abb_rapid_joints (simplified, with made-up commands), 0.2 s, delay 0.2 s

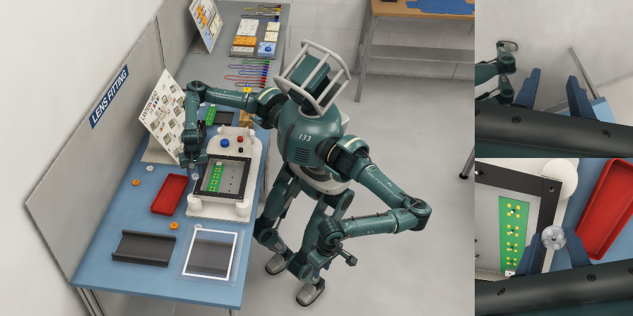R joints 103 52 -98 107 -83 90 -12, 445 -229 140, 1 -1 -100, 92 -39 1, 33. L joints 120 79 -110 104 98 -97 -66, 399 422 173, 1 -1 -100, 100 -1 1, 38. Torso joints 379. Base. Camera 1060 840 1364, -45 -58 -68, -77 63 -2
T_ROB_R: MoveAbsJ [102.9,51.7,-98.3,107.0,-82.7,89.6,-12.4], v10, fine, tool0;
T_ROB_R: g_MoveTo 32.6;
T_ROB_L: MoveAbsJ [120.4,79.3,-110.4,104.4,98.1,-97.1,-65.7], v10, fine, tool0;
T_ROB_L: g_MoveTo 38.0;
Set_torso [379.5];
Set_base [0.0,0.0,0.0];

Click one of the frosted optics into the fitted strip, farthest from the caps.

T_ROB_R: MoveAbsJ [99.8,48.1,-98.5,116.2,-85.0,85.9,-7.5], v200, fine, tool0;
T_ROB_R: g_MoveTo 0.9;
T_ROB_L: MoveAbsJ [120.5,79.3,-110.4,104.4,98.1,-97.1,-65.7], v10, fine, tool0;
